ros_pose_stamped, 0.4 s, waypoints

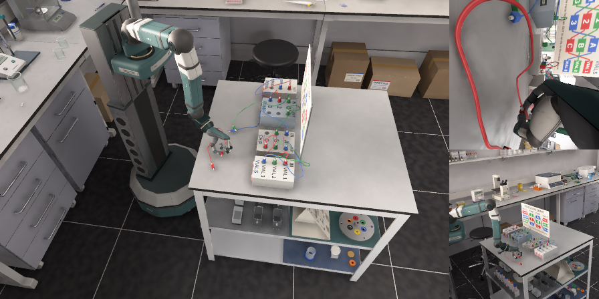R 562 -195 24, 32 -65 -69, 91 40 4, 1, tips 18 34 106, 19 56 108, 7 43 67. Base. Camera 1007 -1030 1173, -30 58 -76, 91 41 -5
pose: {position: {x: 0.5618, y: -0.1953, z: 0.0244}, orientation: {x: 0.508, y: 0.765, z: -0.199, w: 0.342}}
gripper: {position: 0.0012}
thumb: {thumb_x: 0.0176, thumb_y: 0.0338, thumb_z: 0.1065}
index: {index_x: 0.0188, index_y: 0.0564, index_z: 0.1080}
middle: {middle_x: 0.0068, middle_y: 0.0435, middle_z: 0.0670}
base: {forward: 0.0000, left: 0.0000, turn_left: 0.000}

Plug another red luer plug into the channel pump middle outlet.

pose: {position: {x: 0.5809, y: -0.1647, z: 0.0744}, orientation: {x: 0.598, y: 0.735, z: -0.099, w: 0.305}}
gripper: {position: 0.0002}
thumb: {thumb_x: 0.0186, thumb_y: 0.0437, thumb_z: 0.1005}
index: {index_x: 0.0206, index_y: 0.0458, index_z: 0.1025}
middle: {middle_x: 0.0069, middle_y: 0.0445, middle_z: 0.0635}
base: {forward: 0.0000, left: 0.0000, turn_left: 0.001}
